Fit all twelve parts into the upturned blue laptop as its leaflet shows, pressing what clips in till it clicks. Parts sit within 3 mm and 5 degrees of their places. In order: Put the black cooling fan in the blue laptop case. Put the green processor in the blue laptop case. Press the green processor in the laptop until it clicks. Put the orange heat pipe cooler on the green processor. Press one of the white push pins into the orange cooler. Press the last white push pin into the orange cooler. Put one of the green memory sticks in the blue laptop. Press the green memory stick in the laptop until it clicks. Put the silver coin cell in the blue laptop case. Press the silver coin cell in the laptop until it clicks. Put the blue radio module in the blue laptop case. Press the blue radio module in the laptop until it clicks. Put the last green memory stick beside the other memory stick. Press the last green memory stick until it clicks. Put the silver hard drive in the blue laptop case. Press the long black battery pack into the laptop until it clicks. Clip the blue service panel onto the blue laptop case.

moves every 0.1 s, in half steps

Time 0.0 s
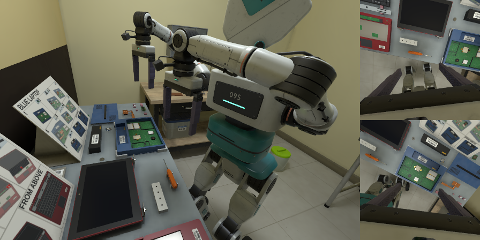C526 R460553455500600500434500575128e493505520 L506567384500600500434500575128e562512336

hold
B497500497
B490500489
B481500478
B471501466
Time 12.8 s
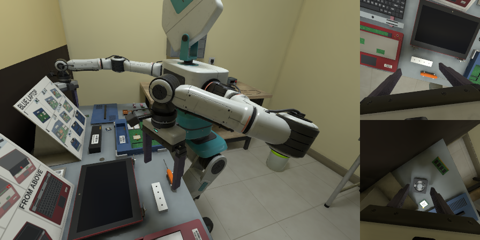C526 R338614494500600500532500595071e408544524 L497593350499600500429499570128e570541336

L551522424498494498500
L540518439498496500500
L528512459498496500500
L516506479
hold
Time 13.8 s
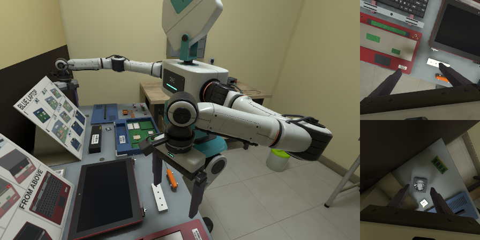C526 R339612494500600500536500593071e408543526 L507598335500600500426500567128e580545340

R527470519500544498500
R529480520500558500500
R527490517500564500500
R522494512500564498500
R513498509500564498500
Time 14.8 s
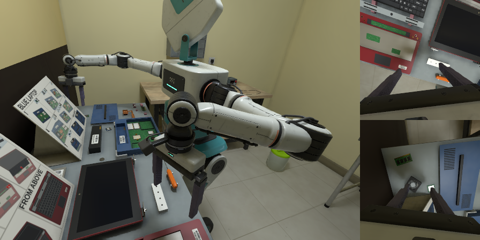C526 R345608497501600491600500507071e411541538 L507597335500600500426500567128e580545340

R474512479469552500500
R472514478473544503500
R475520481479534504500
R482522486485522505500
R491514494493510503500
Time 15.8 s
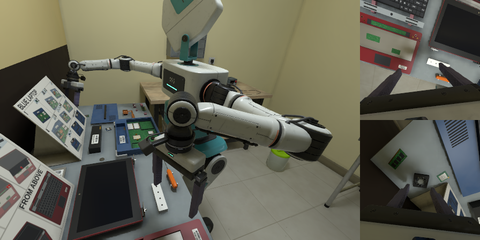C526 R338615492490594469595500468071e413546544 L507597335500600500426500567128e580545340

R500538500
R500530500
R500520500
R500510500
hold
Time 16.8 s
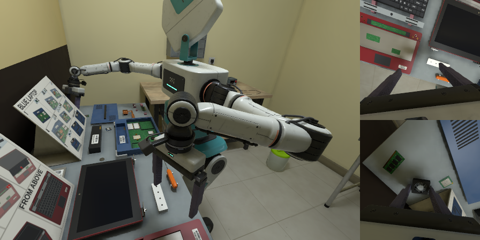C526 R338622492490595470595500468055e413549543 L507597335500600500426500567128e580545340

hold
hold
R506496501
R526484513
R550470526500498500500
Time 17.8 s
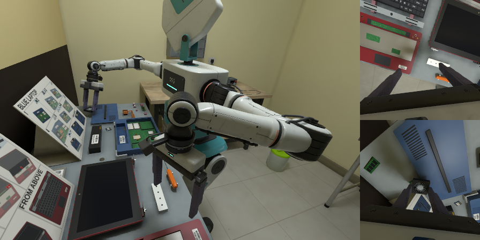C526 R369612495491595469597502477055e428546567 L507597335500600500426500567128e580545340

R607484476499486496500
R606486467499484496500
R603488461500486498500
R600490456500486498500
R599492452500484498500
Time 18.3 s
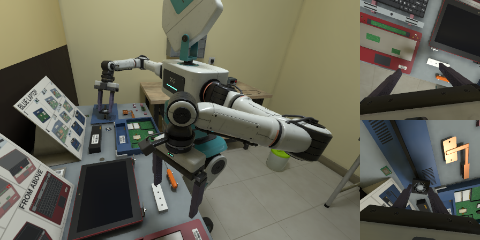C526 R398609485496595468599501490055e435546573 L507597335500600500426500567128e580545340

R598494448500484498500
R596494443498484498500
R593494441498484498500e469488470 Le500500502
R588496435500484498500e457484459
R585496431500482498500e447484439
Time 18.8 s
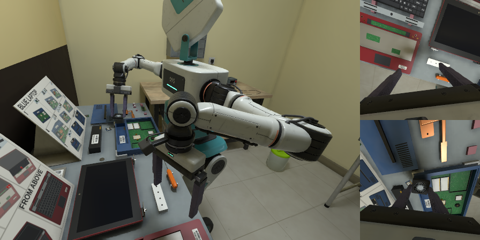C526 R423607468501595468600501505055e428544566 L507598335500600500426500567128e580545340

R585498431498482498500
R580498426498484500500
R576500423498484500500
R574500421498482498500e453482387
R571502418498482500500
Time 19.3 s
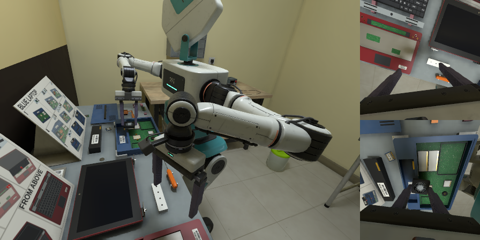C526 R445607446507595469598500522055e412540540 L507597335500600500426500567128e580545340

R567504415498484500500
R564506412498484500500
R557508413498484500500
R548512420498486500500
R532518441498490500500e505504430
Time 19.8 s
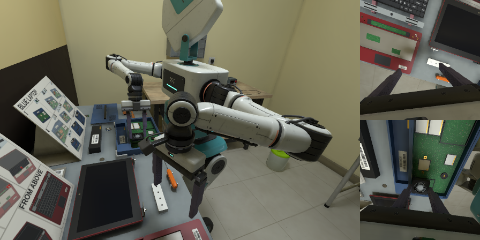C526 R461610423511595470593500536055e408540505 L507597335500600500426500567128e580545340

R517522467498494500500e506506460
R505514485
hold
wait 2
R500500500
R502504502
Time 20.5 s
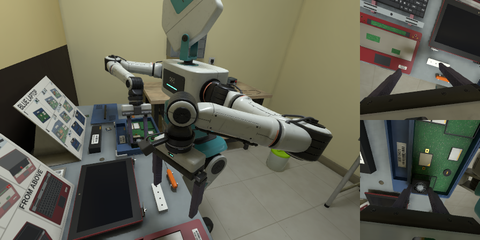C526 R462613420512594470593500537055e408541500 L507597335500600500426500567128e580545340

R504510503
R504516503
R502518502
R502518500
R500516500
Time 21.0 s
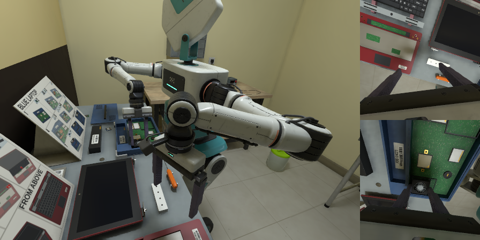C526 R463617421512595470593500537055e408543500 L507597335500600500426500567128e580545340

R500510500502500498510
R498504500500502500503
R500494500500500500500
R500482500
R494480501517500509500
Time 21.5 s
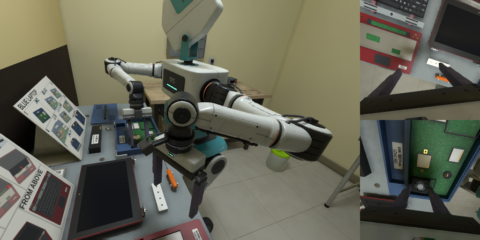C526 R463616421513595470593499537058e408543500 L507597335500600500426500567128e580545340

R494496511551500522500
R496502509555500523466
R499502504528500512500
R499504504
R500510502
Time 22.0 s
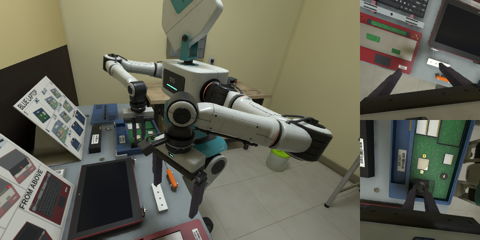C526 R462616423501600500593499537024e415537480 L507597335500600500426500567128e580545340

R498512500
R493510497
R491510496
R493510497
R493512497500500502500
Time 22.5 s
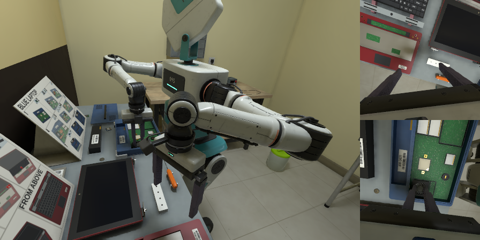C526 R461617422501600500593499537024e415538481 L507597335500600500426500567128e580545340

hold
hold
hold
hold
R500496500
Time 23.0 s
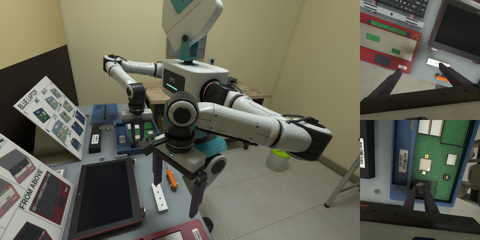C526 R460618422500600500593500537024e415538480 L507597335500600500426500567128e580545340

R498486502500500500517
R483470513
R464458528
R440464546498498498500
R422478558498496498500
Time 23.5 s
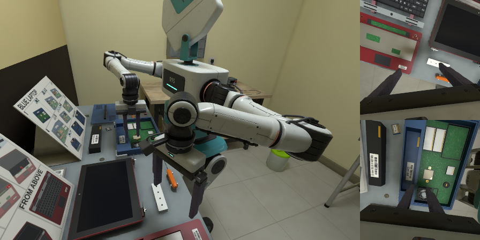C526 R450610430501600499593500538040e411534491 L507597335500600500426500567128e580545340

R417486563498496500500
R418490566e486496603
R420494568498498500500e494502607
R420496568498496498500e503506602
R419498570
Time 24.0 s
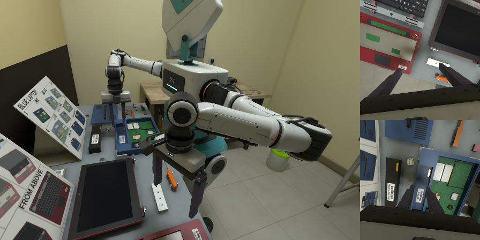C526 R427608449502600496591499541040e408535522 L507598335500600500426500567128e580545340

R421496570500498500500
R423498573498496500500
R422500575
R423502573500498500500
R425502573498496500500
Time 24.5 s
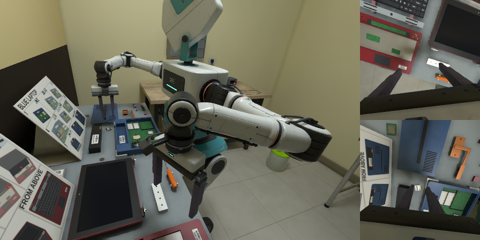C526 R406608470504600494590499543040e415539546 L507597335500600500426500567128e580545340

R424504575e529504559
R424506575500498500500
R423506573498496500500
R421510570
R417512563500498502500
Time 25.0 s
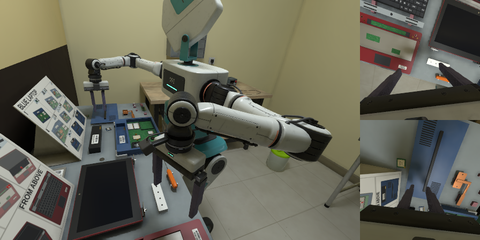C526 R384610490505600492589499546040e422542558 L507597335500600500426500567128e580545340

R414516553500496502500
R410520532498496500500
R413524510
R429520490
R451514478
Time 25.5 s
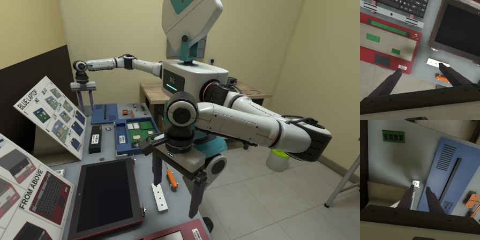C526 R362615496506599491588499548040e417544551 L507597335500600500426500567128e580545340

R475508481
hold
hold
hold
R499508496
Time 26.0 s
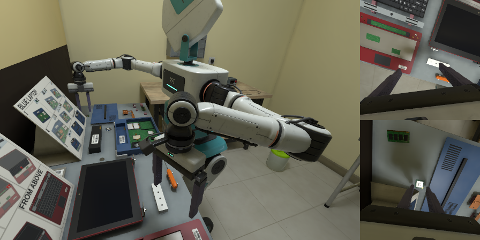C526 R360616494505599491588500548040e415544547 L507597335500600500426500567128e580545340

R499516496498500502500
R499530496e498502498
R500538498
R500528500
R500514502
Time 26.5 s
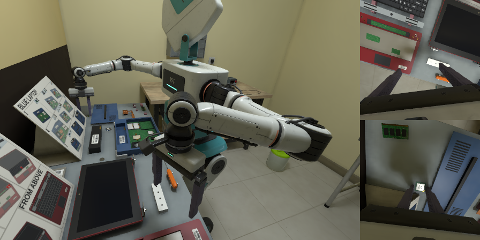C526 R360623493505599490588500548040e415546547 L507597335500600500426500567128e580545340

hold
hold
R500500500500500500484
hold
hold
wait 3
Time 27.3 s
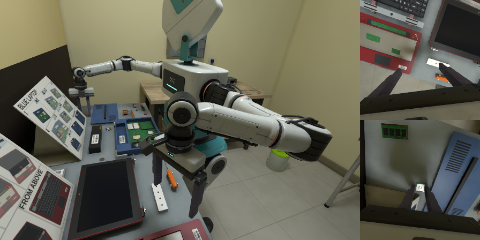C526 R360623493505599490588500548034e415546547 L507597335500600500426500567128e580545340

R500496500
R500478500
R506460501
R536460515
R566466527
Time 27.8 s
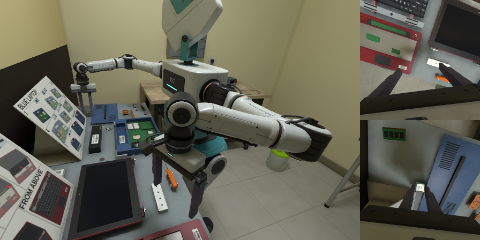C526 R366616495504599491588501548034e417544551 L507598335500600500426500567128e580545340

R585470512500502500500
R594472488500502498500
R592476465501502496500
R587482448501504496500
R585488439500504498500
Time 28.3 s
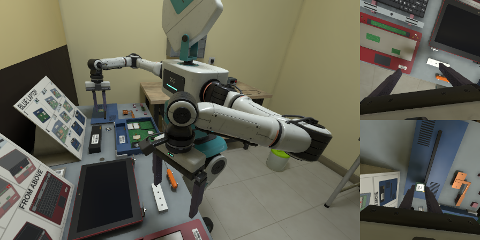C526 R390609488503600491589501545034e423543560 L507597335500600500426500567128e580545340

R583490437498504498500e489488484
R582492434e481484470
R580494434500502498500
R580498434500504500500
R580500434498504500500
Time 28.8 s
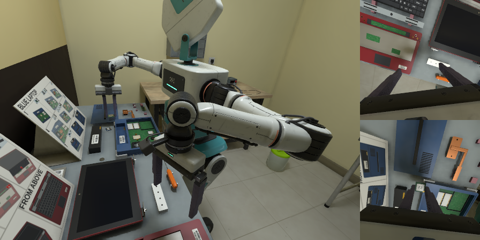C526 R412608469503600491591501542034e417540552 L507597335500600500426500567128e580545340

R582500436498502498500
R583502439498502498500e474486434
R583504439498504498500e475486428
R585506441e479486421
R586508443498504500500
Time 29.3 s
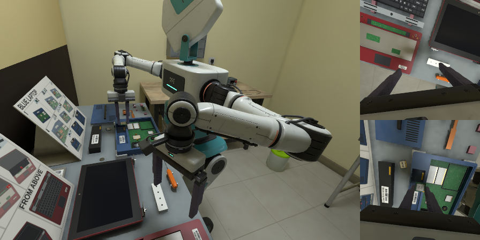C526 R436609452503600491592500539034e410536532 L507598335500600500426500567128e580545340

R584512445
R581516450500502500500
R573522457500502498500
R550528471498502498500
R525528486
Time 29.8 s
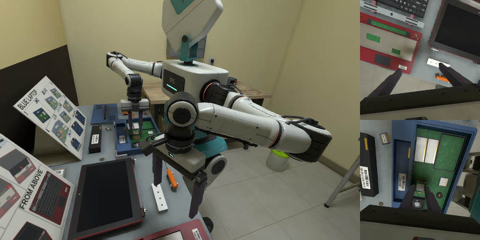C526 R454615441503600491593500537034e408537508 L507598335500600500426500567128e580545340

R509518496
hold
hold
hold
R498510500
R498518500
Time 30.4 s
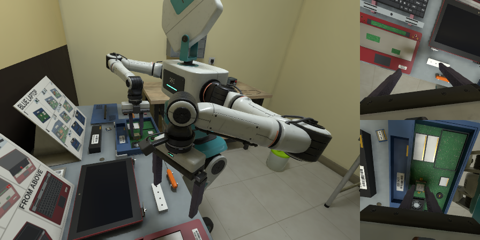C526 R454617440504599490593500537034e408539506 L507597335500600500426500567128e580545340

R498518500
R500512500500500500510
R500506500500500500509
hold
hold
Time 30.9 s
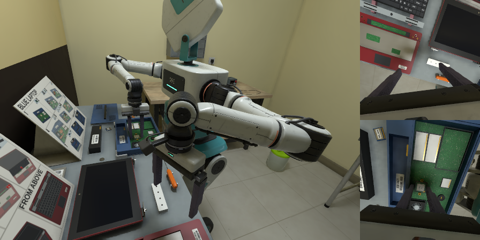C526 R454620440504599490593500537043e408540506 L507597335500600500426500567128e580545340

R502502500
R502492500
R502484502
R497488506509502504500
R496496509519500508500
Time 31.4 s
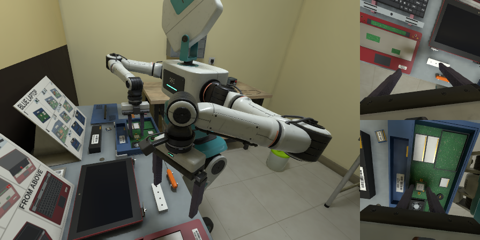C526 R454618441503600493593500537043e408539505 L507597335500600500426500567128e580545340

R497498506515500507500
hold
R500500500
R500502500500500500472
hold
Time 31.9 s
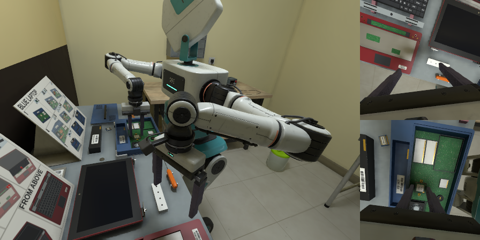C526 R454617441500600500593500537043e409537500 L507597335500600500426500567128e580545340

hold
hold
hold
R502508500
R502518500
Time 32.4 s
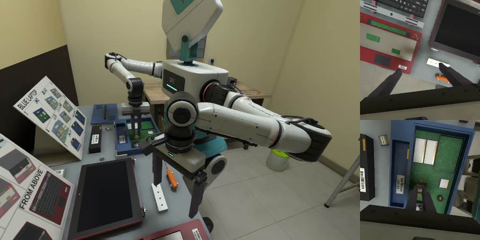C526 R454618441500600500593500537015e409538500 L507597335500600500426500567128e580545340

R500522500
R500522500
R498522500
hold
hold
hold
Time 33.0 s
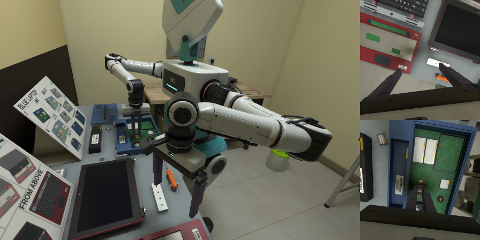C526 R454619441499600500593501537015e409539500 L507597335500600500426500567128e580545340

R498506500e500494500
R496490501
R483474513496500499500
R468462528494500497510
R450468549491500496500
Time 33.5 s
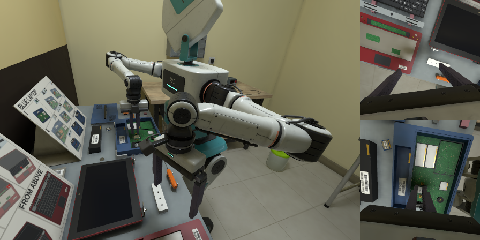C526 R450615445501600498593500537015e408536508 L507597335500600500426500567128e580545340

R438480566489500496500
R441488576489500496500
R448492582489500496500
R455494585489500494500
R460496590489500494500
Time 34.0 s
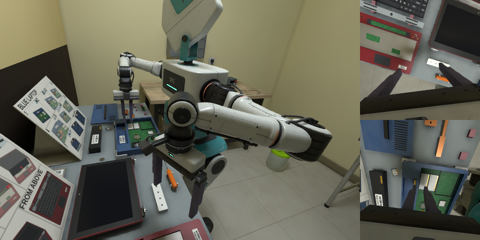C526 R435611466506599485593500537025e416541549 L507597335500600500426500567128e580545340

R468498594491500496500
R475498597
R481498600500500500500
R487500601
R494502597
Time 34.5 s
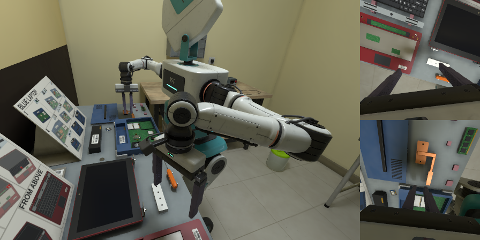C526 R429610493507598480593501537025e444547579 L507597335500600500426500567128e580545340

R499502587e593522546
R503502570e574522530
R503504549
R501504525
hold
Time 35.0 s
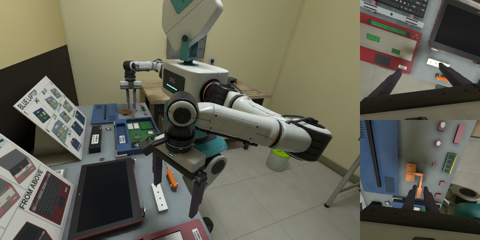C526 R430611510507598480593501537025e463552587 L507597335500600500426500567128e580545340

hold
R500518500
R500536500
R500538500
R500530500
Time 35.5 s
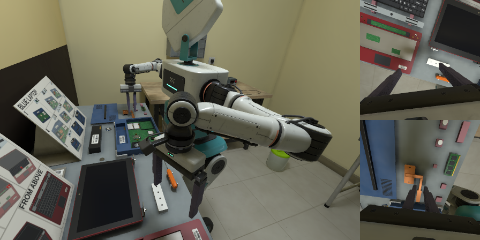C526 R430617510508598481593500537025e462551587 L507597335500600500426500567128e580545340

R500520500
R498510500
hold
hold
R500500500500500500475
hold
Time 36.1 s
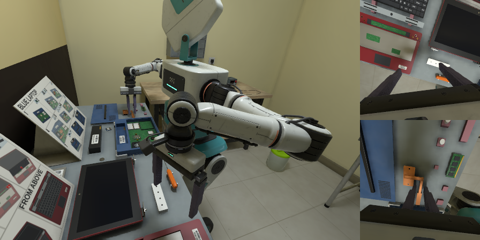C526 R429620510507598481593500537025e462551587 L507597335500600500426500567128e580545340

hold
hold
hold
hold
R500494498
R498468489
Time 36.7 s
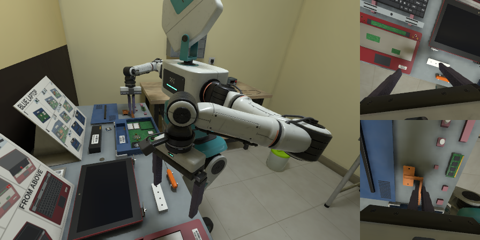C526 R429619509507598481593500537009e462551587 L507597335500600500426500567128e580545340

R492438476
R487432449
R485438422500500498500
R486450406
R493462399
